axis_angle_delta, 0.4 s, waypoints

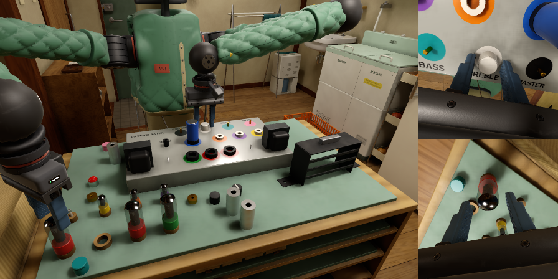R 915 -321 111, 0 0 -100, -67 -74 0, 48. L 578 45 84, 0 0 -100, 0 -100 0, 36. Base. Camera 1303 -129 470, -83 22 -51, 25 97 0

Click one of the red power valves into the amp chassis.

right position: 0.0 0.0 -2.3; rotation: -0.52 -0.85 0.04 0.2
left position: 1.3 0.8 3.2; rotation: 0.14 0.89 0.44 0.3
base: 0.0 0.0 0.0
